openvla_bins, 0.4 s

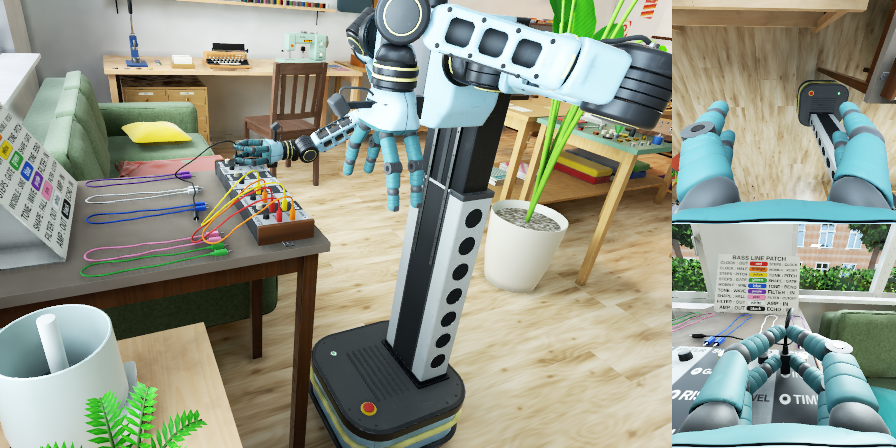R -293 -214 1331, -89 12 -44, -44 -48 76, 0, tips 19 -5 132, 19 10 132, -19 12 131, -19 -9 130. L 64 -61 641, -8 89 46, -43 -45 78, 112, tips 19 66 131, 19 -66 131, -19 -66 131, -19 66 131. Base. Camera 525, 8 -89 -46

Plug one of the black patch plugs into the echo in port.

128 131 129 128 128 128 1 128 128 128 128 128 128 128 128 128 128 128 128 128 128 128 128 128 128 255 128 128 128 128 128 128 128 128 128 128 128 128 128 128 128
